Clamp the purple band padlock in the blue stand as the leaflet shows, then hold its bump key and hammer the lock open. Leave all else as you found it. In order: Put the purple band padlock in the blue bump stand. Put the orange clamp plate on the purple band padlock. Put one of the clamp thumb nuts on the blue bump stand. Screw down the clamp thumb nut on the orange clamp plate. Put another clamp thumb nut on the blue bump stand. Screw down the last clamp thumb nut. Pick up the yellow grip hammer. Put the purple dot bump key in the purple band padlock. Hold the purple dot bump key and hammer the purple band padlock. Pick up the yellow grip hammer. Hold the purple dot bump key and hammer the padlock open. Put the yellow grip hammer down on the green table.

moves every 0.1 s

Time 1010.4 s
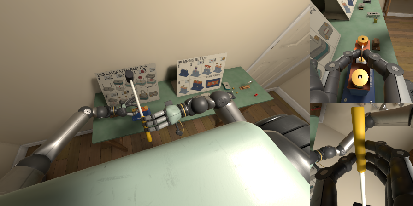C558 R492603290406517471502415447012t500483645i523514646m500513646r477513646e608618262 L472659338591531528528503404000t500510645i523409638m500494647r477410638e389611248 E484558

R504518499495500497500
R508538499490501494500e516488493
R510545500488502494500e517487493
R512546500488501494500e509493494
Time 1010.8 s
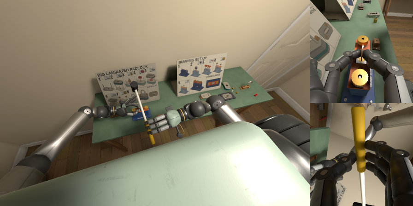C558 R495619290407519469494408460012t500483645i523514646m500513646r477513646e613615259 L472659338591531528528503404000t500510645i523409638m500494647r477410638e389611248 E484558

R511545500488501493500
R510542500488501493500
R506526499493501496500
hold
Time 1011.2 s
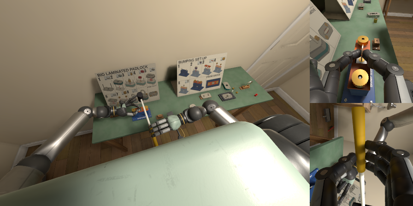C558 R499633290408521467487404474012t500483645i523514646m500513646r477512646e613614258 L472659338591531528528503404000t500510645i523409638m500494647r477410638e389611248 E484558

R500500499
hold
hold
Re510490510
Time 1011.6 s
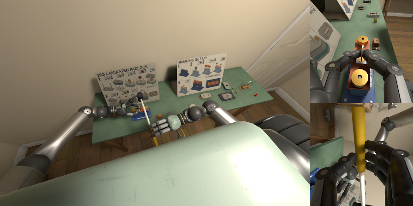C558 R499633291408522467487404474012t500483645i523514646m500513646r477512646e613614258 L472659338591531528528503404000t500510645i523409638m500494647r477410638e389611248 E484558

Re521479519
R500499499e523474523
Re520473524
Re517474523
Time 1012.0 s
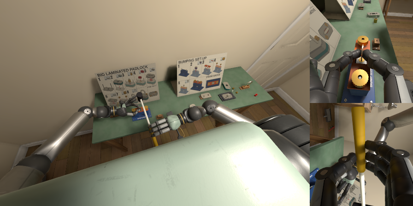C558 R498633291408522467487404474012t500483645i523514646m500513646r477512646e622604267 L472659338591531528528503404000t500510645i523409638m500494647r477410638e389611248 E484558

Re514475523
Re512475523
Re509477522
Re507479521
